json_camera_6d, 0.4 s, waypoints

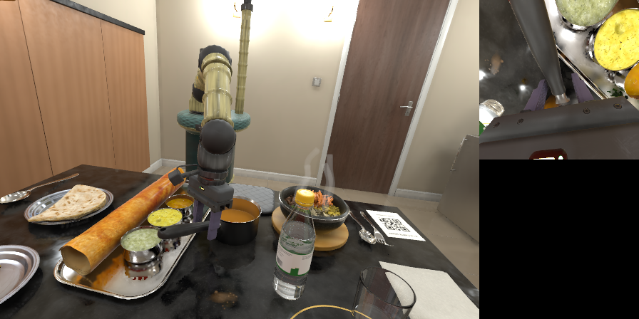R -84 164 551, -17 96 23, -71 -28 65, 48. Camera 391, 8 -94 -32
{"arm": {"position": [-0.084, 0.164, 0.551], "rotation": [-0.687, 0.053, -0.725, -0.707, -0.277, 0.650], "gripper": 0.048}}

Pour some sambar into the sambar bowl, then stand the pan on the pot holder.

{"arm": {"position": [-0.078, 0.166, 0.559], "rotation": [-0.707, 0.309, -0.637, -0.707, -0.280, 0.649], "gripper": 0.048}}
